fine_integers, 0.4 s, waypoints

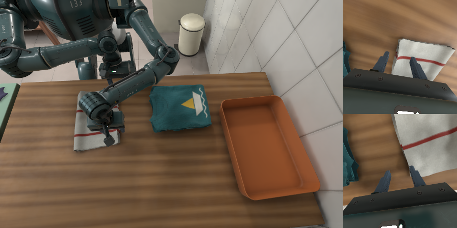R 339 172 43, 33 0 -94, 3 -100 1, 51. L 531 160 51, 0 -3 -100, 8 -100 3, 57. Base. Camera 751 349 665, -41 6 -91, 7 100 3
33931,17240,4327,30932,529,5253,5102,53116,15976,5133,31051,1185,-75,5683,0,0,0

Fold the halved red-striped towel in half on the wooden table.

35166,14636,4474,31077,1228,1900,5102,51520,15246,3984,30626,1680,-110,5683,0,-2,0
